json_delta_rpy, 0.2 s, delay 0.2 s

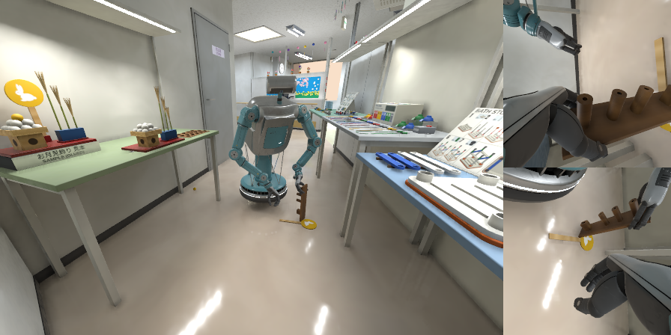R 400 -154 255, 42 -36 -83, 21 93 -29, 24, tips 15 27 124, 21 66 125, 4 66 126. L 403 159 291, 70 26 -66, -38 93 -3, 71, tips 15 -5 125, 22 -93 125, 4 -87 126. Base. Camera 1398 -845 1036, -83 43 -37, 46 89 -1

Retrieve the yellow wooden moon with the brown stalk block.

{"left": {"position": {"x": 11.7, "y": 1.2, "z": 0.2}, "grip": 0.58, "index": {"index_x": -1.2, "index_y": 0.5, "index_z": 0.0}}}
